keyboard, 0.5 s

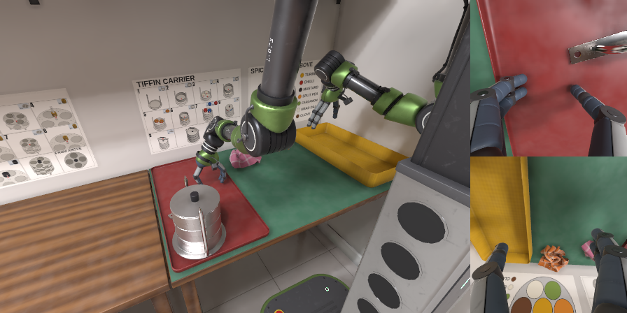R 354 336 858, -7 98 16, -84 3 -55, 126, tips 0 -75 146, 12 74 147, -12 74 147. L -119 544 738, 5 100 1, -93 5 -37, 68, tips 0 44 146, 12 -42 146, -12 -42 146. Base. Camera 570, -2 50 87, 100 4 0

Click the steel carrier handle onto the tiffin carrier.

L> a13 f2 w25
